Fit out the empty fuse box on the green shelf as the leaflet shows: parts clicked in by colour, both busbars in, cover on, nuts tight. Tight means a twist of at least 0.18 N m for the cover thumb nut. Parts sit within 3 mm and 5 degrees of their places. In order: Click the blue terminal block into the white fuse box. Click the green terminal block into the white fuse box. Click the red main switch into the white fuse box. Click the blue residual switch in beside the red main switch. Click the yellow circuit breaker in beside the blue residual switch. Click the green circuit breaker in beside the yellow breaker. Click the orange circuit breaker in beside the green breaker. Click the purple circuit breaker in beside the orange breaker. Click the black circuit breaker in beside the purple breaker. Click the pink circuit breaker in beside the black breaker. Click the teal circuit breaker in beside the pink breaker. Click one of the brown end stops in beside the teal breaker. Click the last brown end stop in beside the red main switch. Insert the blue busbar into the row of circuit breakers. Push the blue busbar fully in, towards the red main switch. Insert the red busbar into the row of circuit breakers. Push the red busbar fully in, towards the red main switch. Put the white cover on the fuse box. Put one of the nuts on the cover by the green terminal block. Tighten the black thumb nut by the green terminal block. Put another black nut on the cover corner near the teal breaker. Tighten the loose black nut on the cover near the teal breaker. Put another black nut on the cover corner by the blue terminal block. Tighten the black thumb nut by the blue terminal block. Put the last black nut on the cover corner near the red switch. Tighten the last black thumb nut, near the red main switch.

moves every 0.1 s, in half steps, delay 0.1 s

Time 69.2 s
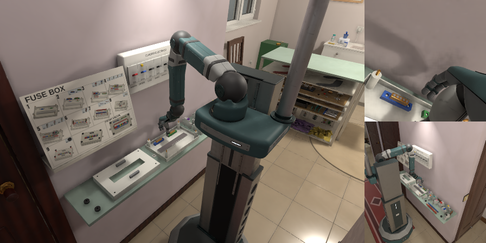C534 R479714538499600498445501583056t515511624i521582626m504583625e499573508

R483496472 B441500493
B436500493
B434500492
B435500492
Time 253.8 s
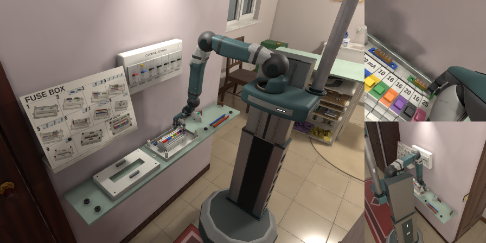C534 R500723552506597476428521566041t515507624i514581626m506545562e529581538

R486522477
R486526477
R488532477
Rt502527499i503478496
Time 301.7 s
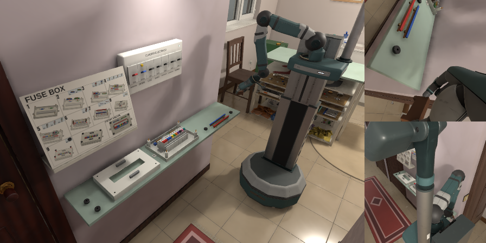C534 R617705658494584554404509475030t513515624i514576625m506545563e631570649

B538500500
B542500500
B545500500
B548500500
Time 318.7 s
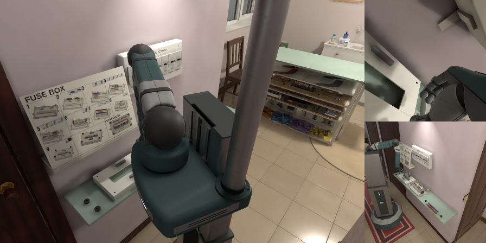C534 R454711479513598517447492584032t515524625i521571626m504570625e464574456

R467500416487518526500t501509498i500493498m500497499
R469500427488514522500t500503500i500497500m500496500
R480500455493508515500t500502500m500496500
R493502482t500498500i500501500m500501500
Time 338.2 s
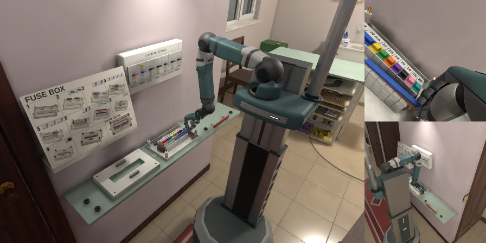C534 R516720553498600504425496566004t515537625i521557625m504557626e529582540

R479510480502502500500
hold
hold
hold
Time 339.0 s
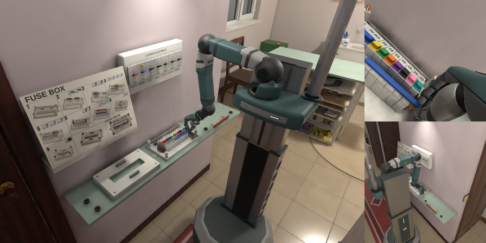C534 R516722553497600505426495567006t515536625i521557626m504557626e529584540

Rt500494500i500507500m500507500
Rt500496499i500505500m500504500
Ri500502500
Rm500499500
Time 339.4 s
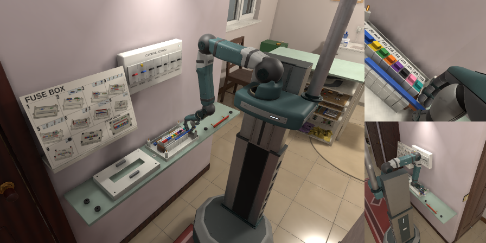C534 R516722553497600505426495567017t515531625i521563625m504563626e529584540

Ri500499500
Rt500501500
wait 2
R485504483504502499500
R493504493510500500500
R503504507513500496500
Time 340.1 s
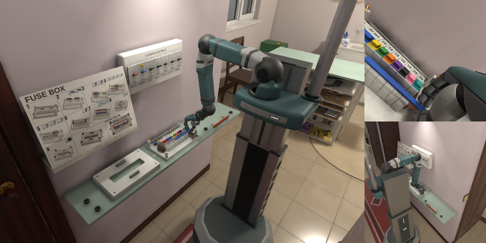C534 R517722554497600506426494567016t515532624i521562625m504562626e530584540

R513502519514500492500
R512502521512502492500
R506502513507502493500
R496502501505502495500
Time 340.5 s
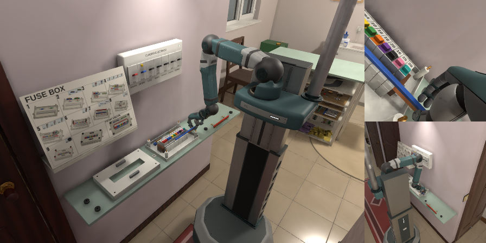C534 R523722561500599514425491566016t515532624i521562625m504562626e534586545

hold
hold
hold
Rt500504500i500495500m500494499
hold
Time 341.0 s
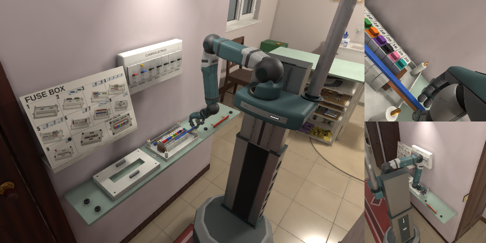C534 R525722563502599515425491566015t515532624i521562625m504562626e536586547

Rt500504500i500495500m500494500
Rt500504500i500495500m500495500
Rt500499500i500495500m500501500
Rt500501500i500497500m500499500
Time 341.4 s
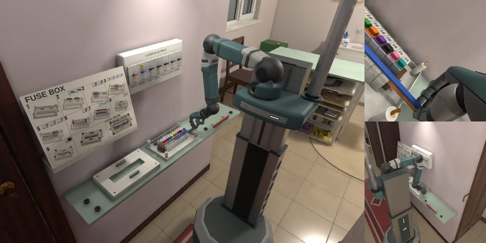C534 R525722563502599515425491566006t515535625i521556626m504556626e536586547

Rt500506499i500498499m500498499
Rt501511497i500496498m500496499
Rt501512496i499494497m500496498
Ri499493497
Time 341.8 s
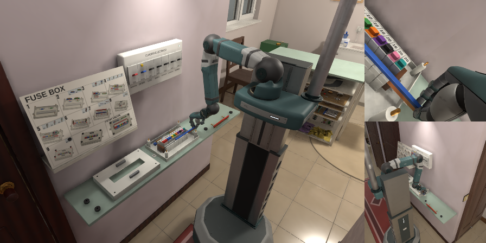C534 R525722563502599515425491566005t515536625i521556626m504556626e536586547

R479506482t501511496i499492497m500494498
R481512484502502498500
R480514486m500495498
R479514484
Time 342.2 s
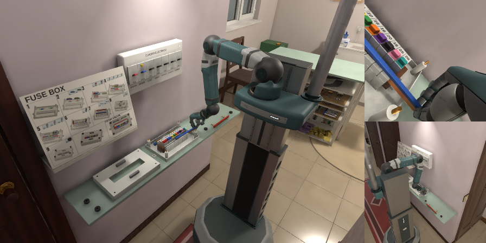C534 R525723563502599515425491566004t515536624i521555625m504555626e537587547

R477510481
R474506475
R468500467498500500500
R462498462498500502500
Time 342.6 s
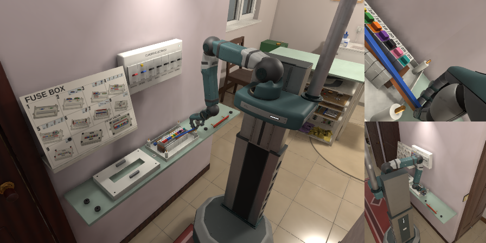C534 R525725563502599515425491566004t515536624i521555625m504555626e536588547

R459498459497502504500
R459498458495502503500
R460496456495500503500
R460496456497500504500
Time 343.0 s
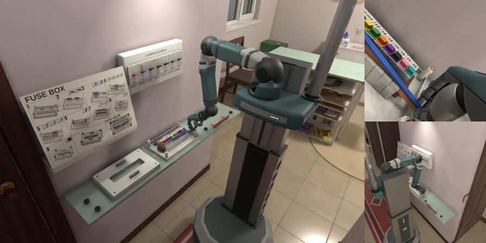C534 R521724558499599511425491566004t515536624i521555625m504555626e533587544

R458498455497500504500
R458498455495502503500
R463498458498500502500
R470500466500498500500
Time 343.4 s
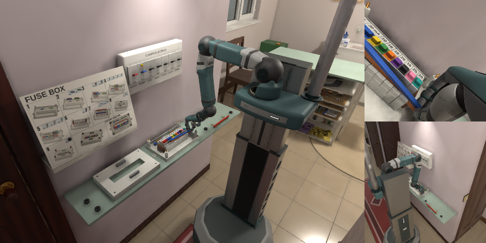C534 R516723554495600508425491566004t515535624i521555625m504555626e530587541

R473500470503496496500
R475500473505494497500
R476498475
R478500475
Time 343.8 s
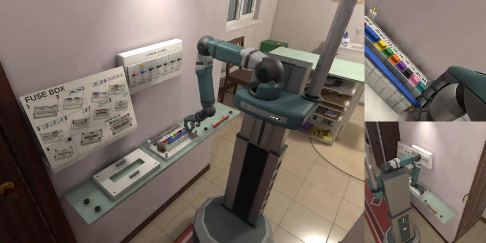C534 R515722552496599510422491562004t515536624i521555625m504555625e528586539

R480502478496508501500
R482502476491516506500
R482502476493516507500
R482502478497510504500
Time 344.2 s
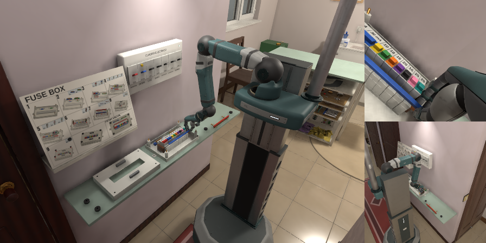C534 R515722552493600506427491568004t515536624i521555625m504555625e529586540

R480502478502502498500
R478502475505494495500
R478502475505492495500
hold
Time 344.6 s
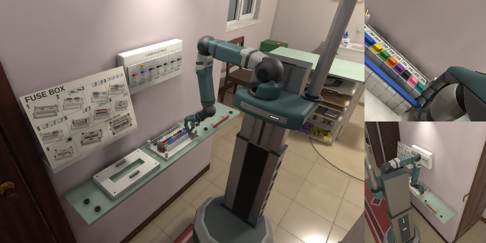C534 R515722552494600506426491567004t515536624i521555625m504555625e529586540

R480502478502500498500
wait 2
Rt500506499i500497499m500498499
Rt499500500i500500501m500499500
Rt500498500i500502500m500502500
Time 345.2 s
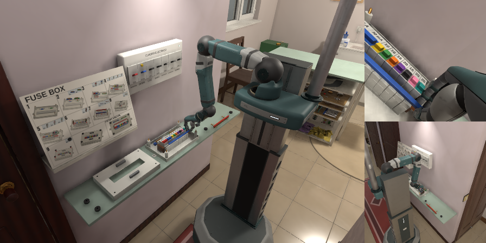C534 R515722552494600507425491566005t515535624i521555626m504555625e528586539

R480502478t500496500i500504500m500504500
Rt500496499i500505499m500505499
Rt500497500m500504500
Rt500499500i500502500m500502500
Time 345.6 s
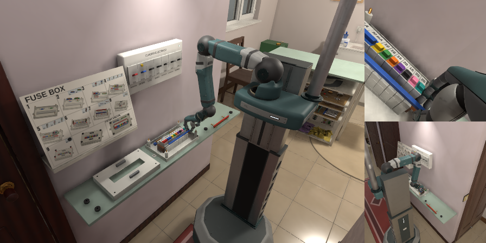C534 R515722552494600507425491566013t515531624i521560625m504560625e528586539

Rt500501500i500502500m500502500
hold
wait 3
R483502482502502498500
R492502490505502497500
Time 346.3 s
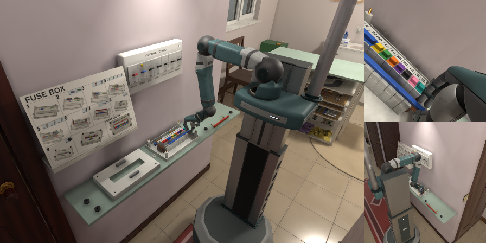C534 R515722552494600507425491566015t515532624i521562625m504562625e528586539

R500502500505502493500
R504502509508502491500
R501502506
R489502494505502497500
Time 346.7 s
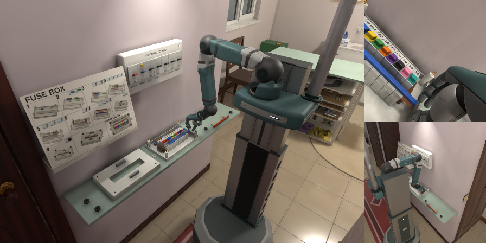C534 R520722557498599511425491566015t515532624i521562625m504562625e531586542

hold
R479502480
hold
R479502484495510503500
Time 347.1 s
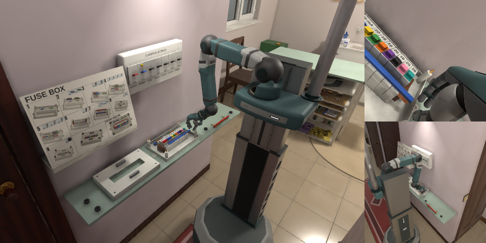C534 R521722558498599512425491566015t515532624i521562625m504562625e533586544

R473502491484528511500
R471500494476540518500
R469500494474544519500
R469500490480534517500
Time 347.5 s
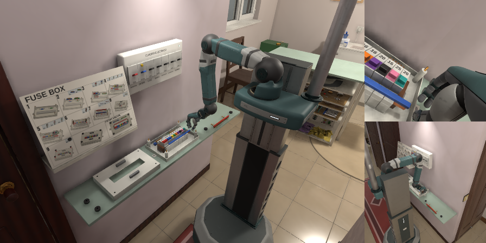C534 R519722560489599500441494580015t515532624i521562625m504562625e534585545

R471502480490518508500
R471502472
R468502465498502502500
R465502461498502502500
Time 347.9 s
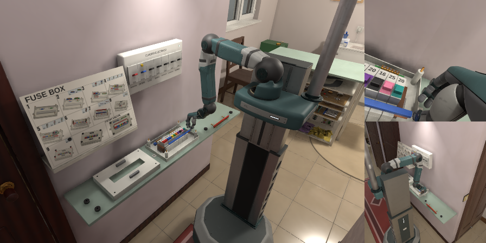C534 R517722559483598493451497587015t515532624i521562625m504562625e534585544

R463504458498502502500t501499500
R463504460498500502500
R466502463500502502500
R470502468500502502500
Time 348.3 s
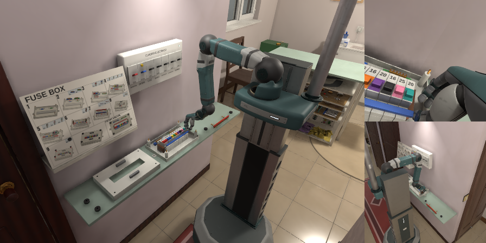C534 R514722555480598490451498587016t515531624i521562625m504562625e531585542

R473502470
R475502473
hold
hold
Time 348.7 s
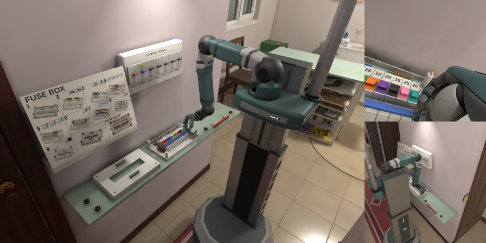C534 R512722554479597490451499587016t515531624i521562625m504562625e530585541

hold
R481502482t500500501
R485496485
R488474479505498497500
R489454471505494495500
R486464469
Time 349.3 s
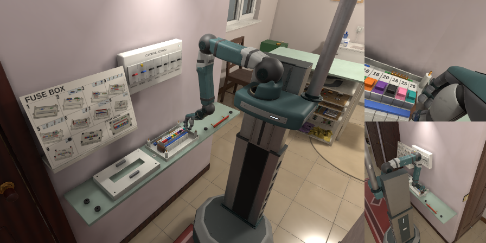C534 R513719554480597491450498587016t515531625i521562625m504562625e531583541

R481488474502500498500
R478502477
hold
R481500472503498496500t500499499i500501500m500501500
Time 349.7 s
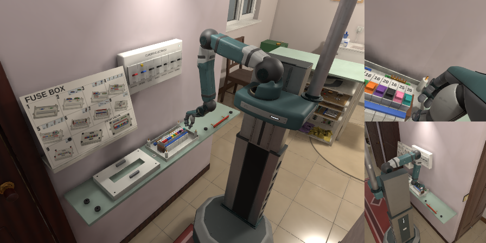C534 R514715553481598492448497586016t515531625i521562625m504562625e531578540

R495482450509486494500
R507468432516476489500
R501476443514482492500
R487492463
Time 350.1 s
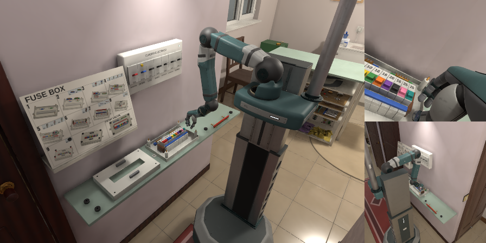C534 R518711549485599495440495580018t515530624i521563625m504563625e530575539

hold
hold
hold
B495500500
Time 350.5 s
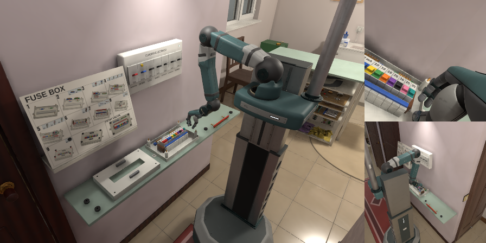C534 R519710547486599497438494578018t515530624i521563625m504563625e530575538

B485500500
B473500501
B463500501
B454500501
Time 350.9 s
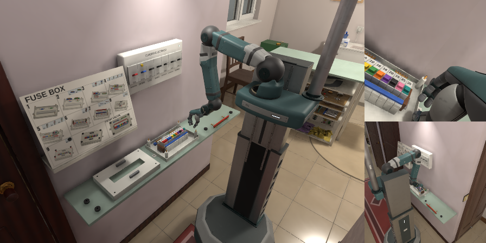C534 R522710551486599497437494578018t515530624i521563625m504563625e534574543

B447500501
B440500502
B435500502
B432500502
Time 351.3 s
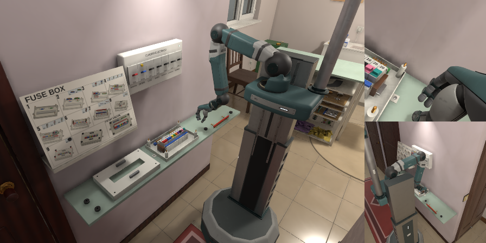C534 R536710567486599497437494578018t515530624i521563625m504563625e548574559

B432500502
B432500502
R505500505498500500500 B433500501
B438500501
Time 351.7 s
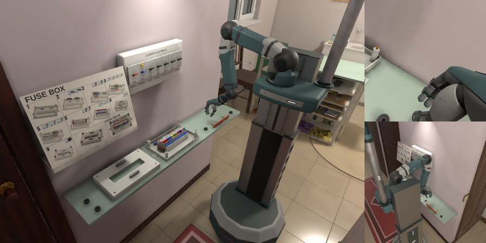C534 R553710587486599497437493578018t515530624i521563625m504563625e567574580

B445500501
B452500501
B460500501
B471500501
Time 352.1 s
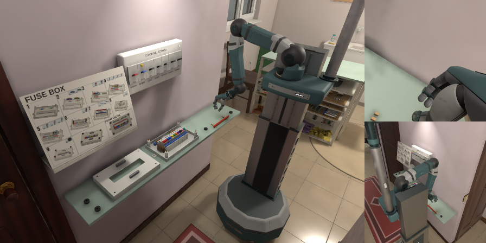C534 R569710604487599497437494577018t515530624i521563625m504563625e582573598

B482500501
B492500500
hold
hold
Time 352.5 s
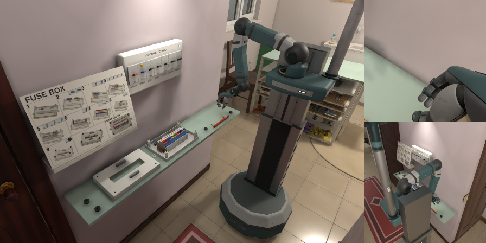C534 R574710610487599497437494577018t515530624i521563625m504563625e588573604

hold
hold
R510522490505494497500
R521546478509486496500
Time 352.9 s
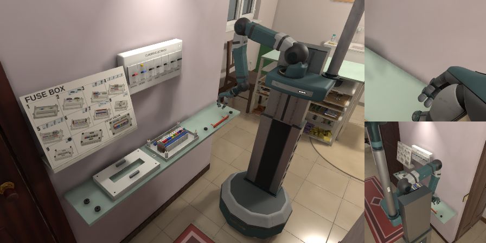C534 R574710610487599497437494577018t515530624i521563625m504563625e588574604

R526560470512482492500
R526564472512482492500
R521560478509488496500
R513550486505492497500
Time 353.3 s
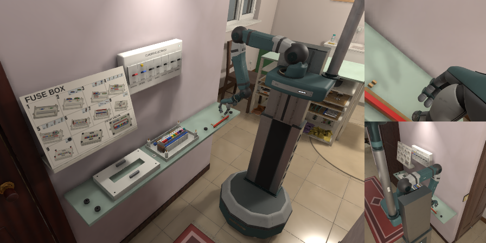C534 R579721605492600503428492569018t515530624i521563625m504563625e586587605

R505538493502496498500
R502530498
R500518500
hold
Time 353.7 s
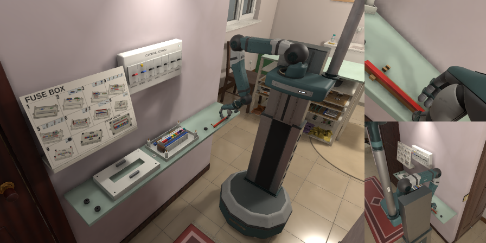C534 R581730603493600506425491566018t515530624i521563625m504563625e585598605

hold
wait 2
R500498500
R500498500502498500500
hold
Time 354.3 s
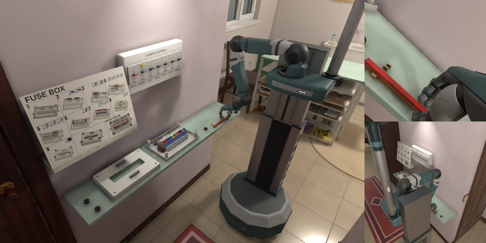C534 R581731603493600505425491566018t515530624i521563625m504563625e585598605

R502500498500500500500
hold
R500500500t500504500i500495500m500495500
hold
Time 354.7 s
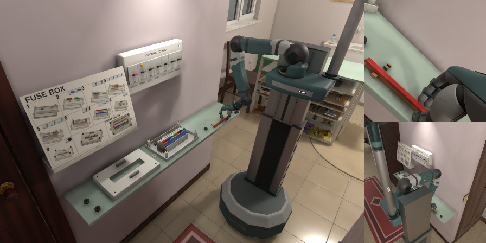C534 R581731603493600506425491566018t515530624i521563625m504563625e585598605

Ri500495500m500495500
Rt500503500i500495500m500495500
Rt500503500i500495500m500495500
Rt500503500i500495500m500495500
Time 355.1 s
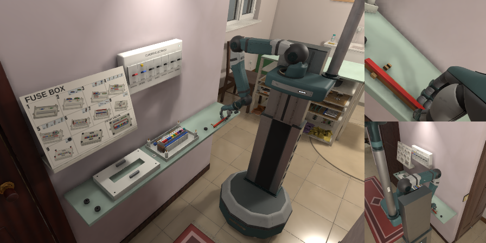C534 R581731603493600506425491566008t515534624i521557626m504557625e585598605

Rt500501499i500498499m500499499
Rt501506498i500497498m501499499
Rt501510496i500495497m501498498
Rt501510497
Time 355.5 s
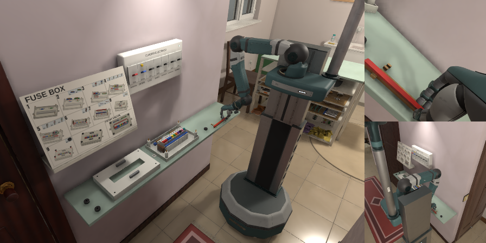C534 R581731603493600506425491566006t515534624i521555625m504555625e585598605

Ri499494498m500497498
R500496500
R500492500
R500476500m500497499
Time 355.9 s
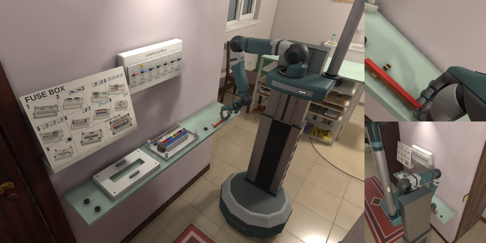C534 R581731603493600506425491566005t515535624i521555625m504556625e585598605

R500458500
R495436507
R487422516
R469424535500500498500
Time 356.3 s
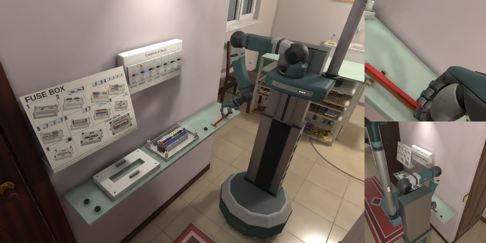C534 R580722604493600506425491566005t515535624i521555625m504555625e585590605

R453434552502498498500
R446444559502498498500
R451456556502498498500
R469474535
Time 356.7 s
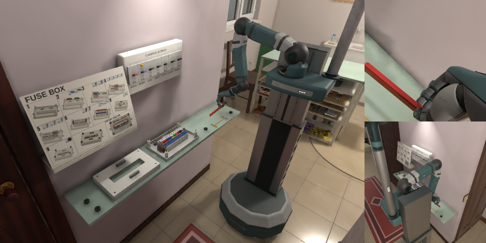C534 R572708613494600508425491565005t515535624i521555625m504555625e588571603

R488490512
R498498502500500500500
hold
hold
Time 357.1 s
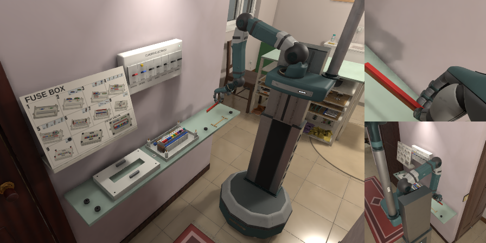C534 R568705618495600508424491565005t515535624i521555625m504555625e590567603

B505500500
B515500500
B526500500
B536500499
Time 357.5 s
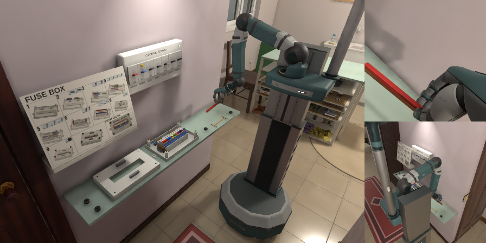C534 R567705617495600508424491565005t515535624i521555625m504555625e588567601

B546500499
B553500499
B560500499
B565500499
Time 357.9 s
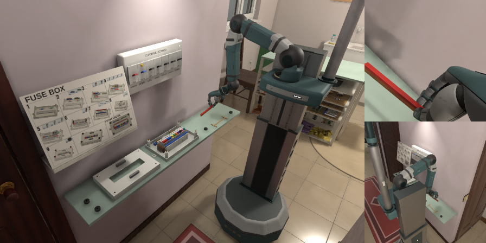C534 R555705603495600508424491565005t515535624i521555625m504555625e576567587

B568500499
B569500499
B568500499
B566500499
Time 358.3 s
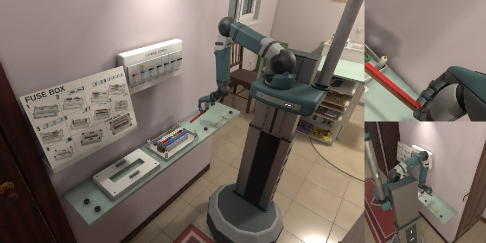C534 R536705581495600508425491565005t515535624i521555625m504555625e558567566

B562500498
B557500499
B549500499
B541500500
